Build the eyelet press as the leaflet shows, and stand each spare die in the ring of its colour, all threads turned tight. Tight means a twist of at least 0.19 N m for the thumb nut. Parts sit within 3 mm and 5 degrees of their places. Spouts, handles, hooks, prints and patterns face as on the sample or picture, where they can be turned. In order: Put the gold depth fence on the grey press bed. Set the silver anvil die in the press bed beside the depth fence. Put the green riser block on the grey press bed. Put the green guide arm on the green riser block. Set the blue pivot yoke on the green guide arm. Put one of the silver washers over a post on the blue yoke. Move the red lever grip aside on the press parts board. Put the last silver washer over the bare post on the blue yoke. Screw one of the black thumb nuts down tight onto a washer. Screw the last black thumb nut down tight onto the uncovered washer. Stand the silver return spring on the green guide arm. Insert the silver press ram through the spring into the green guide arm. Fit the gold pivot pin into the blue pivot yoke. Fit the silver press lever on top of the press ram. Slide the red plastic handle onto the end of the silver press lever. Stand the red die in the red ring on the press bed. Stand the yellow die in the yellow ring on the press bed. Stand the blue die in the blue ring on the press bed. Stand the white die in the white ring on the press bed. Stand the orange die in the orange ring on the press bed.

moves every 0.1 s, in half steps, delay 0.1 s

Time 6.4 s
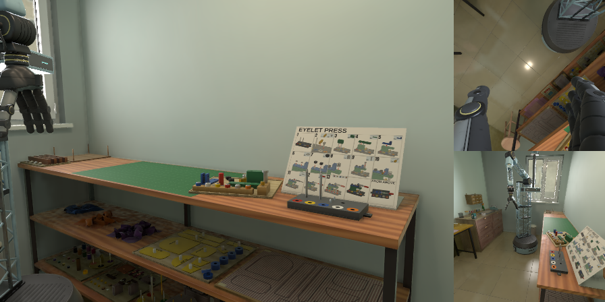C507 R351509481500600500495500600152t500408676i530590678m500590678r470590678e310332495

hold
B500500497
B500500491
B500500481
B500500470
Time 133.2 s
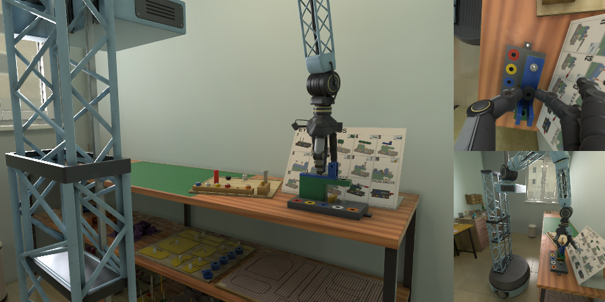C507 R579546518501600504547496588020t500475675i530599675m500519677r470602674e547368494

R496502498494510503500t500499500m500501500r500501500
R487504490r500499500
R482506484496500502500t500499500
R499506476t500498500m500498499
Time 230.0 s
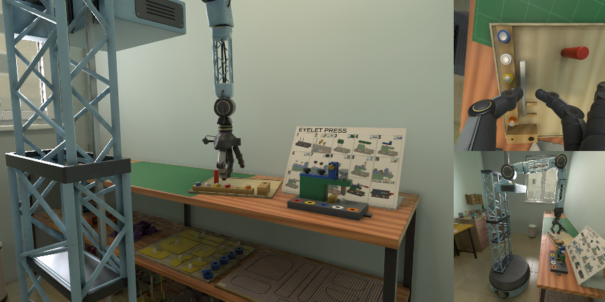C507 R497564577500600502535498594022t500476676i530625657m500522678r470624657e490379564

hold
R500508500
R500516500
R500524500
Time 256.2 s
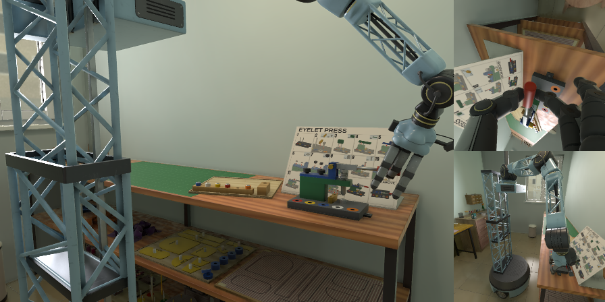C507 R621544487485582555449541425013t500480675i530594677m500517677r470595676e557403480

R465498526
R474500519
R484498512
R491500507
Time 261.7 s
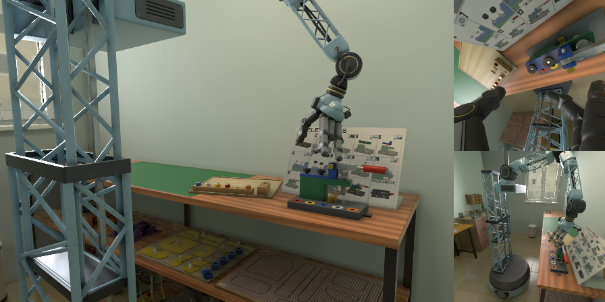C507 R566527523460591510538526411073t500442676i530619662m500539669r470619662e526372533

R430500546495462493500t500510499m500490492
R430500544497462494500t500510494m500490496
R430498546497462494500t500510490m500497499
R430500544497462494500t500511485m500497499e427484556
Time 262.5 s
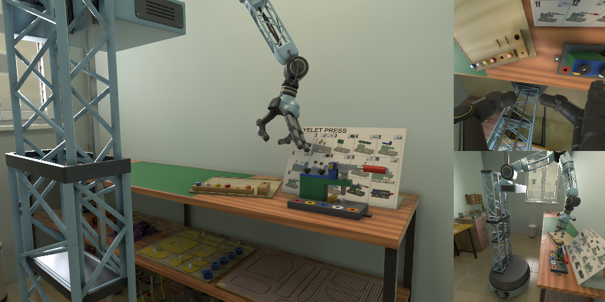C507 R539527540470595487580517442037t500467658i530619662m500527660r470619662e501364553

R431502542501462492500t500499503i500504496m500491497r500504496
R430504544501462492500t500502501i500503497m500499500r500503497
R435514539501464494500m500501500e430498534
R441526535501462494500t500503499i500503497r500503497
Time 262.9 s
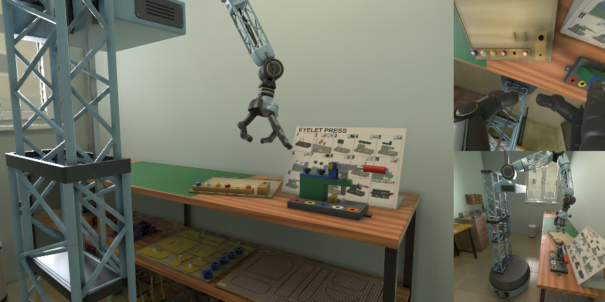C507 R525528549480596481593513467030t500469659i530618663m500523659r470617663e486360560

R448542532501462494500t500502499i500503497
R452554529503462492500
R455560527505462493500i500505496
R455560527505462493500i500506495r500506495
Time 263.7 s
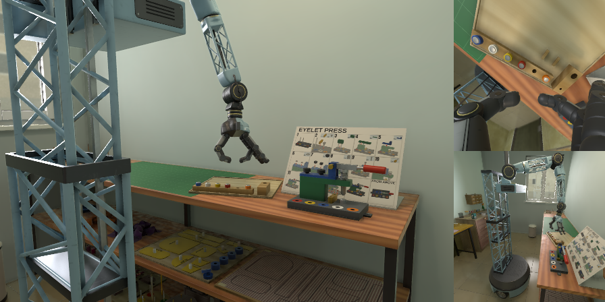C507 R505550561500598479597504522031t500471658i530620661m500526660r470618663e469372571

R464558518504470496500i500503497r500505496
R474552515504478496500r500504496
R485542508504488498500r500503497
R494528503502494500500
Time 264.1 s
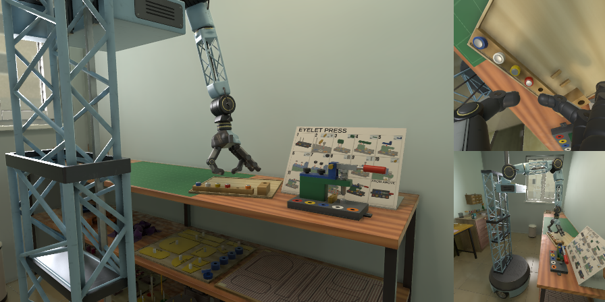C507 R499562564507598483591501540031t500471658i530624658m500526660r470623659e466381574

R498514500
hold
hold
R502498498
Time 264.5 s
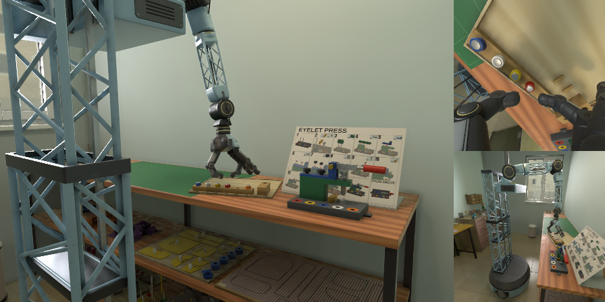C507 R498565565507598483591501542031t500471658i530624657m500526660r470625657e467384574

hold
hold
R500504500500496498500
R500510498500492498500
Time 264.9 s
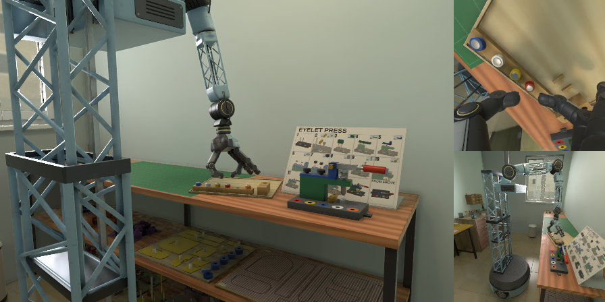C507 R498565565507598484590501543031t500471658i530624657m500526660r470625657e467384574

R500518498500488500500
R502524498500486500500
R502526498500488500500
R500524500
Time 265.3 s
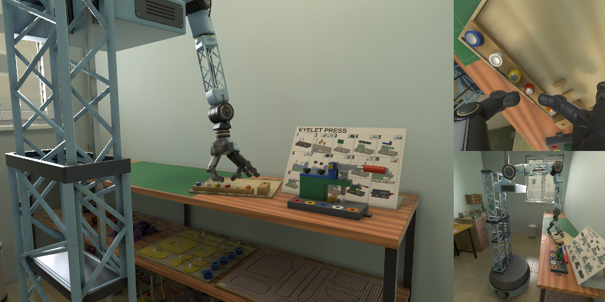C507 R499569564509598484587500550031t500471658i530624657m500526660r470625657e468387574

R498518500
R498510500
R500502500502500500500
hold
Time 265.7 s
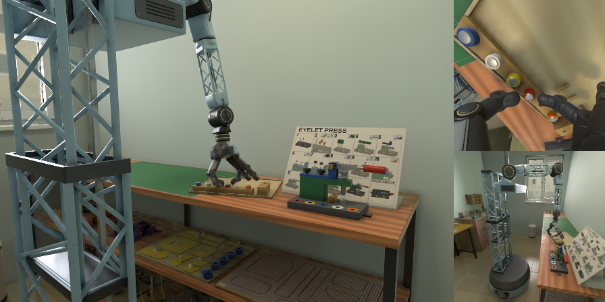C507 R498572564509598484586500551031t500471658i530624657m500526660r470625657e468391575

Rt500504500m500497500
Rt500505500m500495500
R500500500t500505500
Rt500504500m500495500
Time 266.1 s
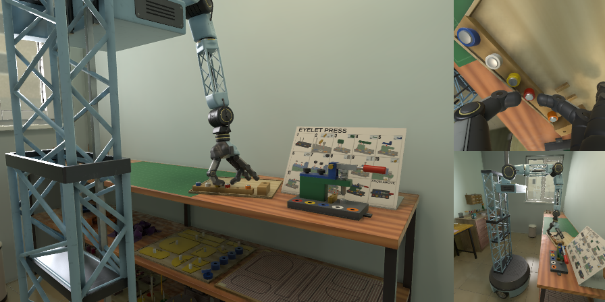C507 R498572564509598485586500551024t500475658i530624657m500522660r470625657e470391574

Rt500503500m500495500
Rt500503500m500495500
Rt500503499m500495500
Rt500504499m500495500
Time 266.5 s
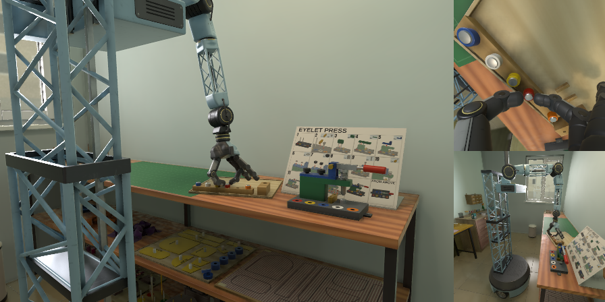C507 R498572564509598485586500551015t500478658i530624657m500517660r470625657e470391574

Rt500504500m500501500
Rt500501499i500499501m500497498r500499501
Rt500502498i500495505m500495497r500494505
Ri500493506m500494497r500493506
Rt500503498i500493506m500493497r500492506
Rt500504498i500494505m500492497r500492506
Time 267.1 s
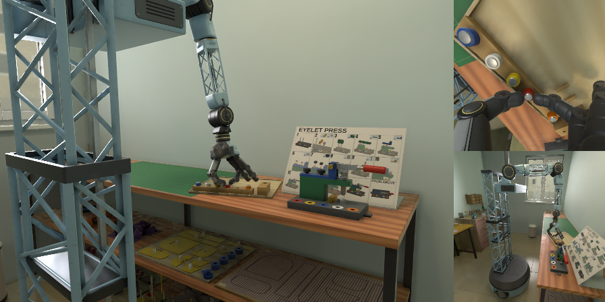C507 R498572564509598485586500551014t500479658i530618662m500517660r470618662e470391574

Ri500493505r500492506
Rt500505497m500491496r500492505
Ri500495503m500490496r500492505
R500494500t500506497i500493504m500490495r500492505
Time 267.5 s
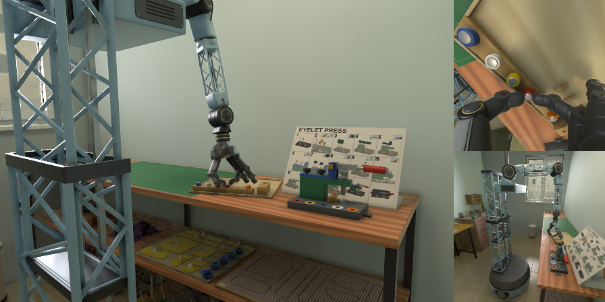C507 R498572564509598485586500551014t500479658i530612667m500516660r470609668e470390574

R500486500i500492505r500492505
R500468500i500492505r500492505
R502448498500498500500i500492504r500493503
R511438493500494500500
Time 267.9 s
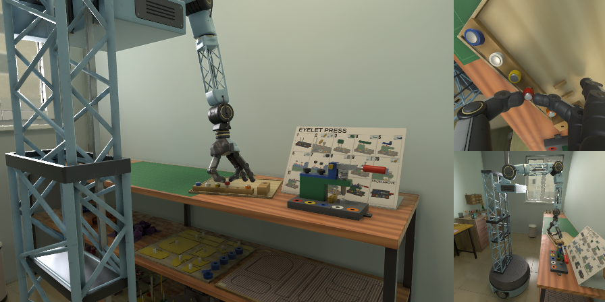C507 R499566564509599485586500552014t500479658i530602673m500516660r470599675e469384573

R527442479500484500500i500495502r500497501
R547460461500472500500i500495502r500498501
R569482444500460500500
R585498431498452500500
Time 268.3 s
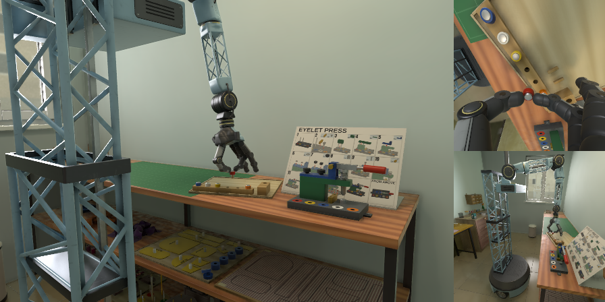C507 R508558557512599488574500567014t500479658i530596676m500516660r470595676e480375568

R594506424498446500500
R594510422500444500500
R594510421500444500500
R596510421500444500500
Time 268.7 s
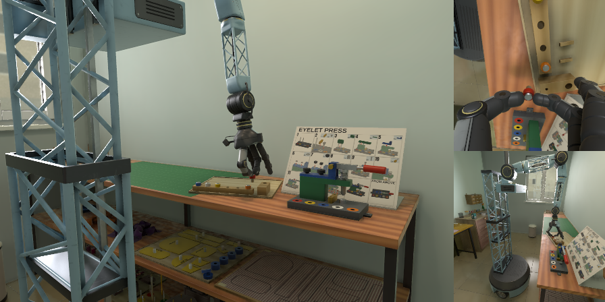C507 R525559543515598492546500589014t500479658i530595676m500516660r470595676e497376559

R596510421500444500500
R594510421500446500500
R592512420500446500500e597512409
R583514429500450500500e589516408
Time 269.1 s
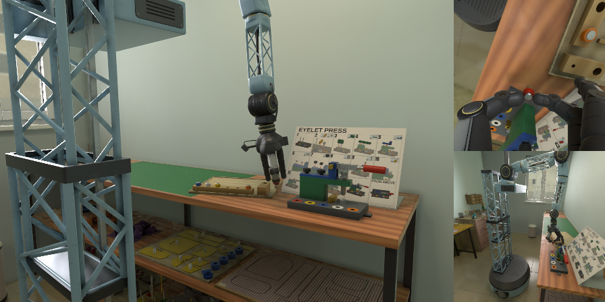C507 R547562525517599499502500600014t500479658i530595676m500516660r470595676e524379538

R569518442502460500500e569520424
R547520461502472500500e547522447
R523518479500484500500e526520471
R511512491500494498500e512512487
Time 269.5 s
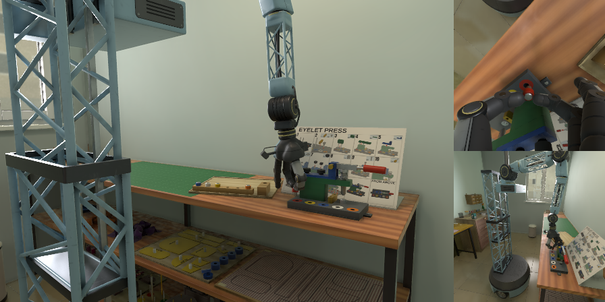C507 R557566516516599504480499598014t500479658i530595676m500516660r470595676e534382527

hold
hold
hold
hold
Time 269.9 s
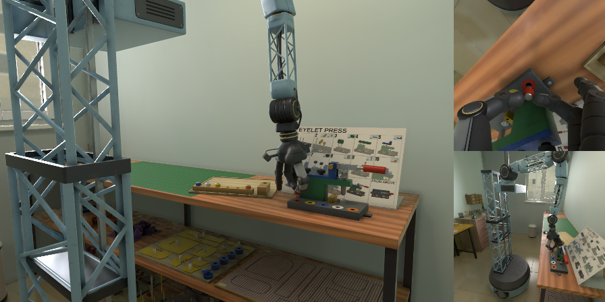C507 R558567516517599504479499598014t500479658i530595676m500516660r470595676e535384525

R498502500
R498506500498500498500
R500508500
R500510500498500500500
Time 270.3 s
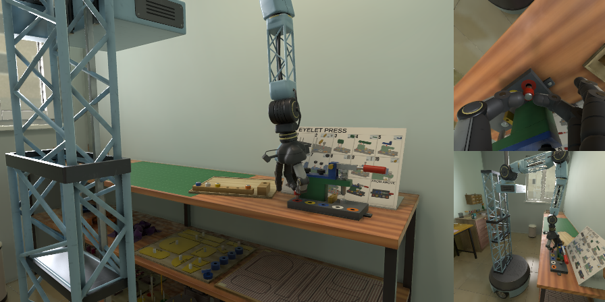C507 R558568516517598503479500598014t500479658i530595676m500516660r470595676e534385527

R500510498
R500512498
R500512502
R498510502
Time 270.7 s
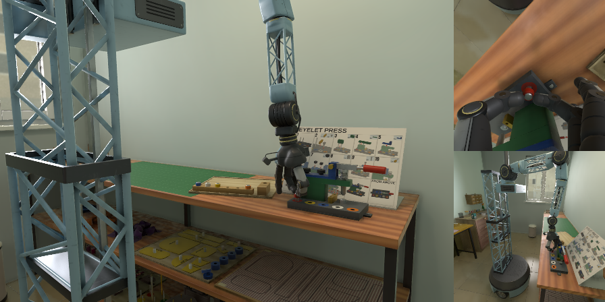C507 R558570516517598503479501598014t500479658i530595676m500516660r470595676e534388528

R498510500
R500512498
R500510500
hold
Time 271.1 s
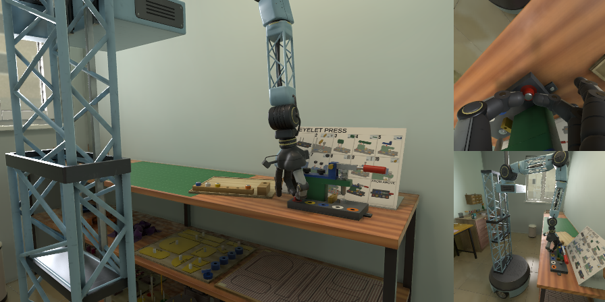C507 R558573516517598503479501598014t500479658i530595676m500516660r470595676e535390528

hold
hold
Rt500505497m500492496
R500498500t500502499m500497499
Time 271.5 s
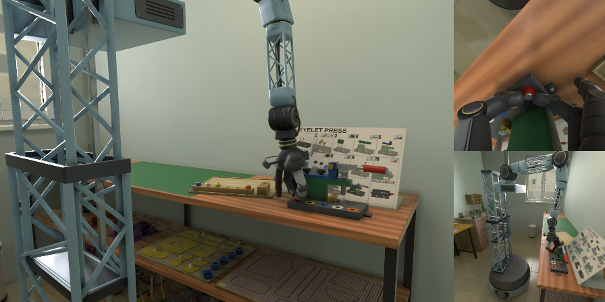C507 R558573516517598503479501598014t500479658i530595676m500516660r470595676e534390528

Rt500499500m500501500
hold
Rt500498500
Rt500497500i500509496m500504500r500508496
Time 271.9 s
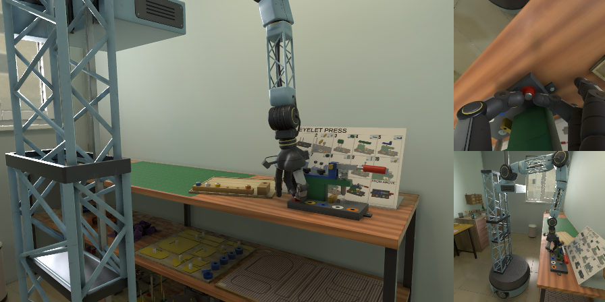C507 R558573516517598503479501598015t500478658i530595676m500517660r470595676e534390528

Rt500496500i500519490m500506500r500518490
Rt500498500i500520488r500520488
Ri500516489r500518488
R500498500i500513490r500513490
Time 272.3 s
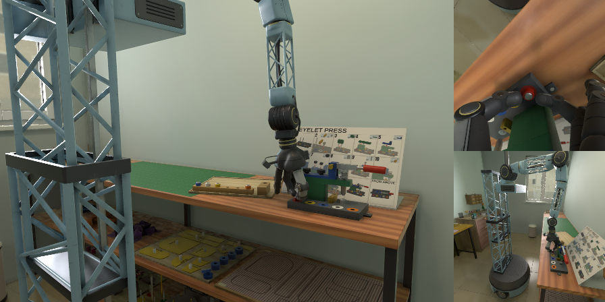C507 R558573516517598503479501598023t500475658i530613666m500522660r470612666e534390528

R500490500i500509493r500509493
R498480500i500506495
R494464503r500503498
R483454510t500499500m500501500r500501499
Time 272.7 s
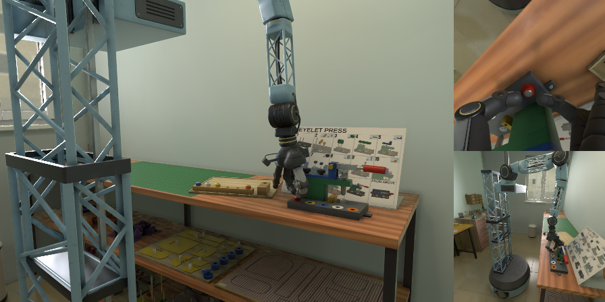C507 R557568516517598503479501598024t500475658i530624658m500523660r470624657e534386528

R464452528500498500500t500497500i500501499m500503500
R440462543r500501499
R418478563500496500500
R403492573500494500500
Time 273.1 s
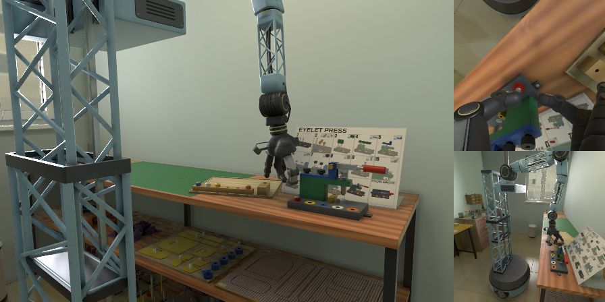C507 R549561522517598503478501597029t500473658i530624657m500525660r470622659e528379534

R394498578m500501500
R394500578500496500500
R394500578500494500500
R396500576500494500500
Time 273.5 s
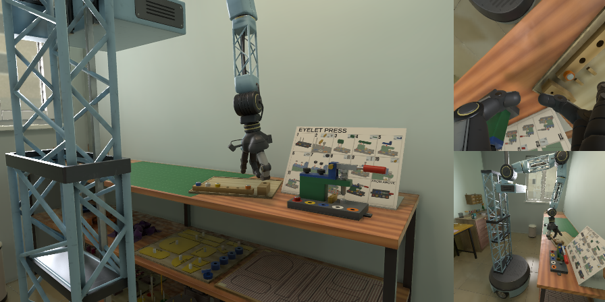C507 R524560541517598504473500596030t500472658i530625657m500526660r470624658e503378556

R396500576500496502500
R394500576500496502500
R396500576500494500500
R401502573500494500500
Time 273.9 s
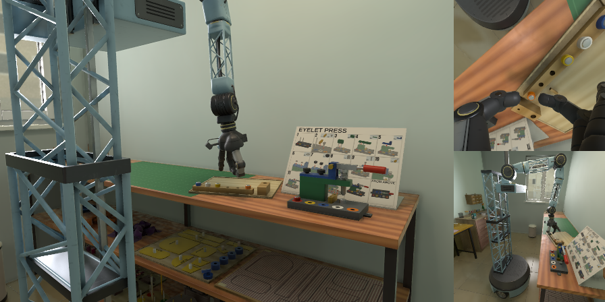C507 R505560555516599505471500596030t500472658i530625657m500526660r470624658e486378566

R416512561500496500500
R438520547
R465522526
R484518512502498500500
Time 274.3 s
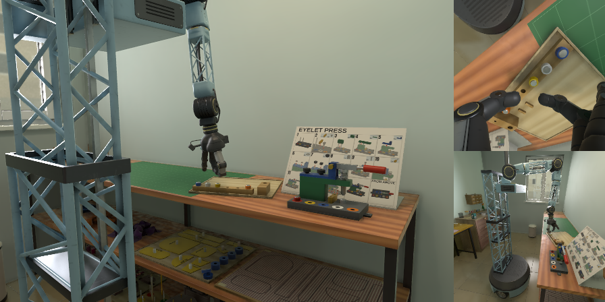C507 R489564567517598505469501595030t500472658i530625657m500526660r470624658e464381574

R496510504
hold
R500500500
hold
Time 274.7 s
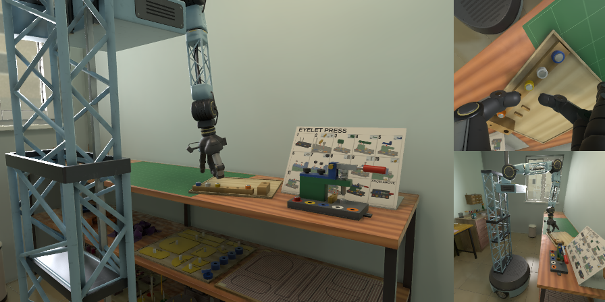C507 R488565567517598506468500595030t500472658i530625657m500526660r470624658e464382575

hold
R500504500500496502500
R500508500500492502500
R500518498500488500500
R500524498500486500500
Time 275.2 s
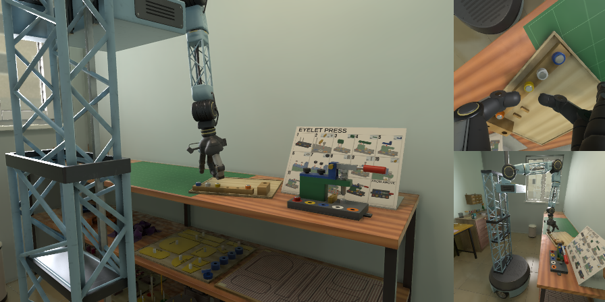C507 R488566567516599506465500594030t500472658i530625657m500526660r470624658e465383574

R500528498500490500500
R502524500500494500500
R500516500
R500510500
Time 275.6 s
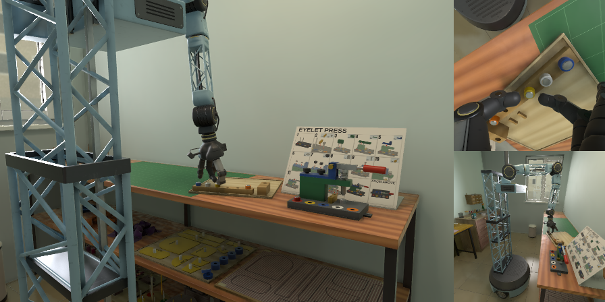C507 R488571567515599507458500591030t500472658i530625657m500526660r470624658e465388575

hold
hold
Rt500502500m500498500r500501499
Rt500506500m500495500
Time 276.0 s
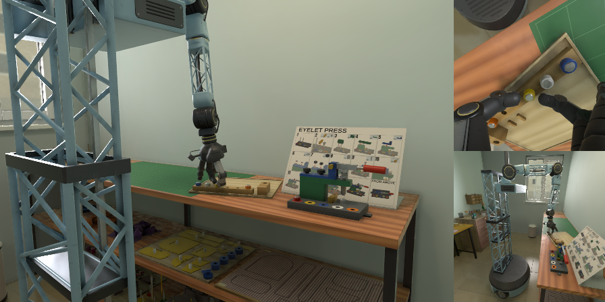C507 R488573567515599507458500591030t500472658i530625657m500526660r470624658e465390575

Rt500505500m500495500
Rt500504500m500495500
Rt500503500m500495500
Rm500495500
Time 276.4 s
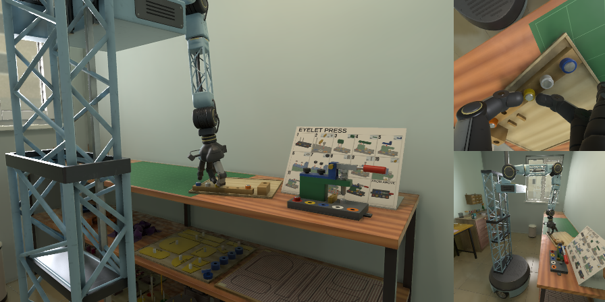C507 R488573567515599507458500591020t500477658i530625657m500521660r470623659e465390575

Rt500503500m500495500
Rt500504500m500495500
Rt500499499m500499499
Rt500501498i500498502m500496497r500501499
Rt500502498i500494505m500494497r500498501
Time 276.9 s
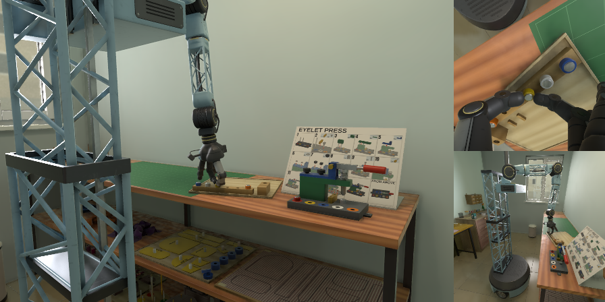C507 R488572567515599507458500591014t500478658i530624657m500516660r470622659e465389575

Ri500493506r500497503
Rt500504499i500492506m500494498r500496503
Rt500504498i500492506m500493497r500497502
Rt500505498i500492506m500492497r500496503
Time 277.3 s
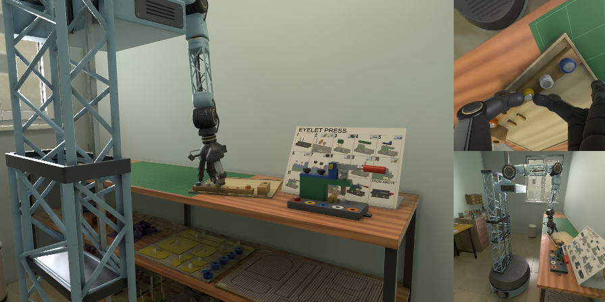C507 R488572567515599507458500591014t500479658i530615664m500516660r470617664e465389575

R500500498i500492505m500491496r500492505
R500492500t500506497i500492505r500492505
R500480500i500492505m500490495r500492505
R500458500t500507497i500492505m500489495r500492505
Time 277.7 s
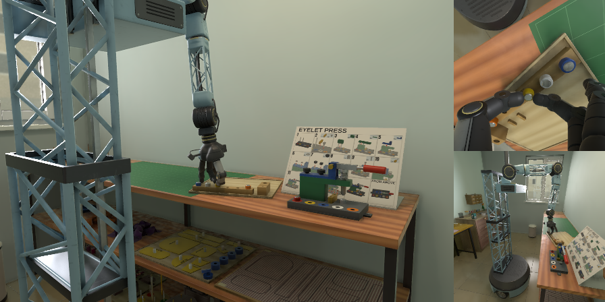C507 R488571567515599507458500591014t500479658i530607670m500516660r470609669e465389575

R502444498i500492505r500492505
R513436491500498500500t500507496i500494503r500492504
R529442477500496500500
R553458462500492500500i500498501r500496502e566460470
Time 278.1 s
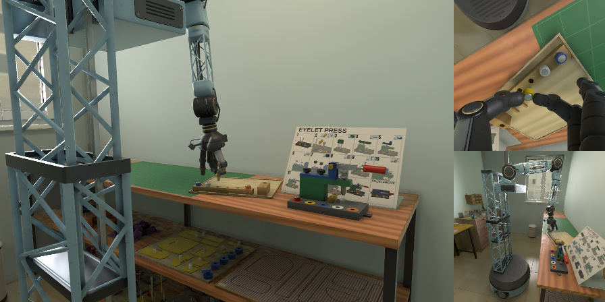C507 R490560566515599507457500590014t500479659i530598675m500516660r470600674e466379573

R573478446500490500500i500497501r500496502e587480466
R591494432500488502500
R599504427500486502500
R604508422500486500500
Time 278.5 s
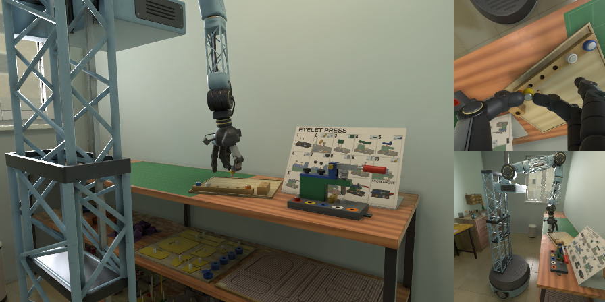C507 R505556555514599509450500586014t500479659i530595676m500516660r470596676e482373566

R604506422500486500500
R602506423500484500500
R604506424500484500500
R604506424500486500500
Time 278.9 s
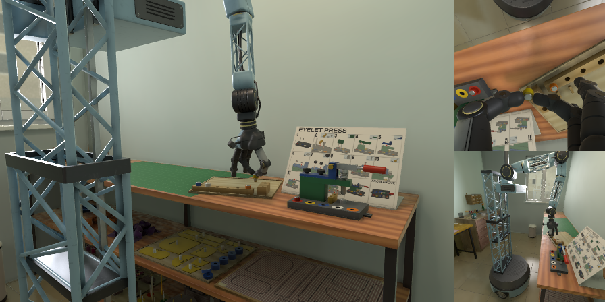C507 R527558539513599510440500580014t500479659i530595676m500516660r470595676e505375554

R604506424500486500500
R604506424500486498500
R602506423500486498500
R595510429500486500500e585506391
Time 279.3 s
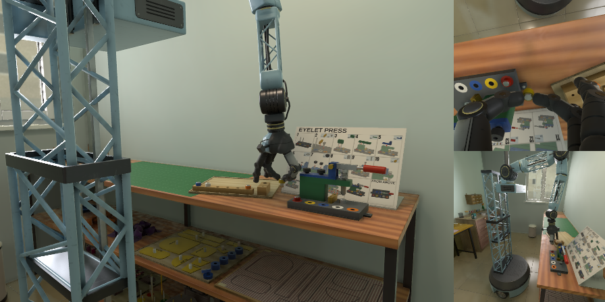C507 R551559521512599512431500572014t500479659i530595676m500516660r470595676e530377531

R586516434500488500500e580512389
R569524448500492500500e558522414
R546528465500494500500
R524526485
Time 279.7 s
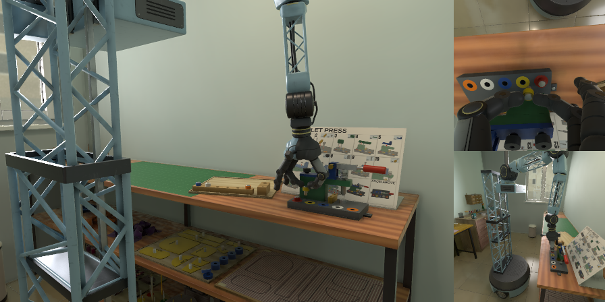C507 R566564510511599512426500567014t500479659i530595676m500516660r470595676e543381511

R509520495
R502510500
hold
R498500500
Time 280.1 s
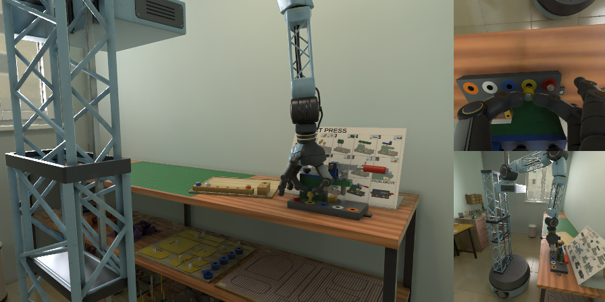C507 R567567509511599512426500567014t500479659i530595676m500516660r470595676e544384510

R498500500500498500500
hold
hold
hold
R498502500500500498500
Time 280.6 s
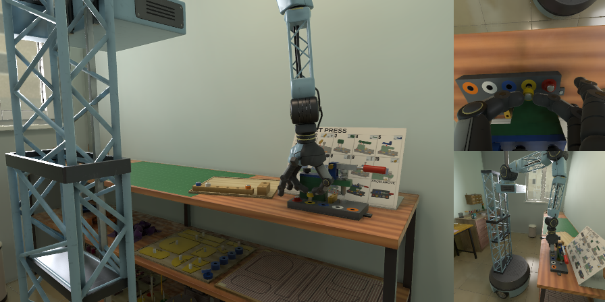C507 R567567509511599513425500566014t500479659i530595676m500516660r470595676e544384511

R500506500502500496500
R500510502502500496500
R500510500
R500510500
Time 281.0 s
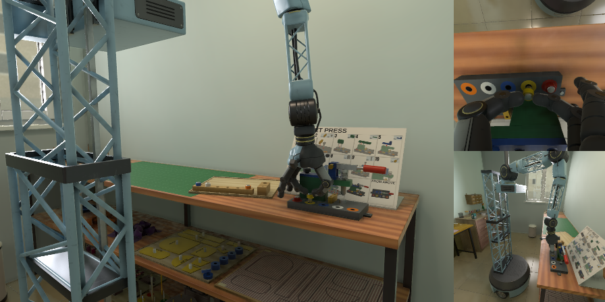C507 R567569509513598514425500566014t500479659i530595676m500516660r470595676e543386514

R500512500
R500498500
hold
hold
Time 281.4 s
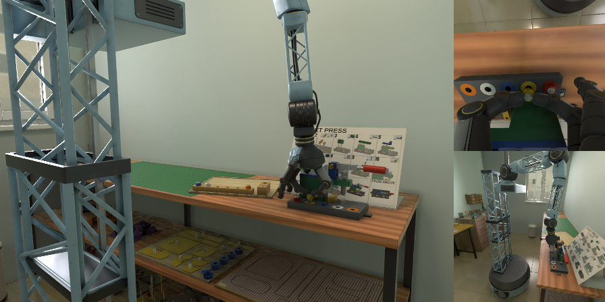C507 R567569509513598514425500566014t500478658i530595676m500516660r470595676e543387514

hold
hold
hold
hold
hold
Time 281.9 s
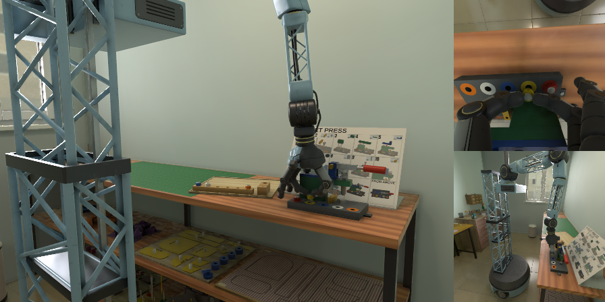C507 R567569509513598514425500566014t500478658i530595676m500516660r470595676e543387514

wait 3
R500498500
R500496500
R500494500
R500494500
hold
